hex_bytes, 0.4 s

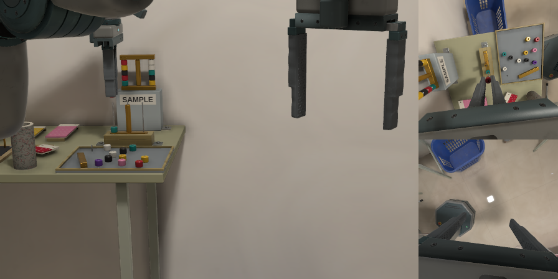R 181 207 948, 0 100 0, 80 0 -60, 128. L -251 306 1722, 0 100 0, -7 0 -100, 16. Camera 1244, -1 25 97, 100 2 0

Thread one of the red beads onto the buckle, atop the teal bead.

8008008008008008000008068089B9800800800EC1
